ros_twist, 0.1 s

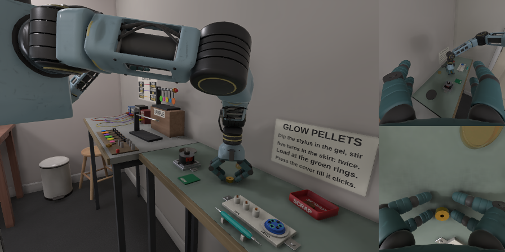R 483 -357 -5, 0 0 -100, 50 -87 0, 31, tips 19 -23 109, 19 24 109, -19 24 109, -19 -24 109. L 443 92 381, 25 -96 -13, -97 -25 -4, 112, tips 19 66 131, 19 -66 131, -19 -66 131, -19 66 131. Base. Camera -57 -646 316, 73 64 -22, 66 -75 2

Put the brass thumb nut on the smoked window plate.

right_twist: {linear: {x: 0.001, y: -0.005, z: -0.005}, angular: {x: 0.00, y: 0.00, z: 0.00}}
right_gripper: {position: 0.021}
right_thumb: {thumb_x: 0.000, thumb_y: 0.000, thumb_z: 0.000}
right_index: {index_x: 0.000, index_y: 0.000, index_z: 0.000}
right_middle: {middle_x: 0.000, middle_y: 0.000, middle_z: 0.000}
right_ring: {ring_x: 0.000, ring_y: 0.000, ring_z: 0.000}
left_twist: {linear: {x: 0.000, y: 0.000, z: 0.000}, angular: {x: 0.00, y: 0.00, z: 0.00}}
left_gripper: {position: 0.112}
left_thumb: {thumb_x: 0.000, thumb_y: 0.000, thumb_z: 0.000}
left_index: {index_x: 0.000, index_y: 0.000, index_z: 0.000}
left_middle: {middle_x: 0.000, middle_y: 0.000, middle_z: 0.000}
left_ring: {ring_x: 0.000, ring_y: 0.000, ring_z: 0.000}
cmd_vel: {linear: {x: 0.000, y: 0.000}, angular: {z: 0.00}}
